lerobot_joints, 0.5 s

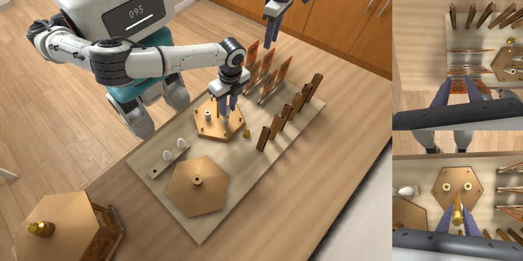R joints 102 -9 -111 70 -71 73 -98, 446 98 127, 0 0 -100, 13 99 0, 31. L joints 109 82 -100 114 96 -98 -138, 373 405 211, 0 0 -100, 18 -98 0, 40. Torso joints 367. Base. Camera 763 -265 781, -43 29 -85, 66 75 -8
{"right_j1.pos": 101.5, "right_j2.pos": -8.7, "right_j3.pos": -110.7, "right_j4.pos": 70.4, "right_j5.pos": -71.0, "right_j6.pos": 73.3, "right_j7.pos": -98.2, "right_grip.pos": 24, "left_j1.pos": 109.2, "left_j2.pos": 81.8, "left_j3.pos": -99.7, "left_j4.pos": 113.5, "left_j5.pos": 96.3, "left_j6.pos": -97.5, "left_j7.pos": -137.8, "left_grip.pos": 31, "t1.pos": 367.2, "forward.pos": 0.0, "left.pos": 0.0, "turn_left.pos": 0.0}

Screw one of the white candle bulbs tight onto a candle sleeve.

{"right_j1.pos": 104.8, "right_j2.pos": -9.2, "right_j3.pos": -114.7, "right_j4.pos": 71.7, "right_j5.pos": -66.4, "right_j6.pos": 70.0, "right_j7.pos": -57.8, "right_grip.pos": 21, "left_j1.pos": 109.2, "left_j2.pos": 81.8, "left_j3.pos": -99.7, "left_j4.pos": 113.5, "left_j5.pos": 96.4, "left_j6.pos": -97.6, "left_j7.pos": -137.8, "left_grip.pos": 31, "t1.pos": 366.3, "forward.pos": -0.2, "left.pos": 0.1, "turn_left.pos": 0.0}
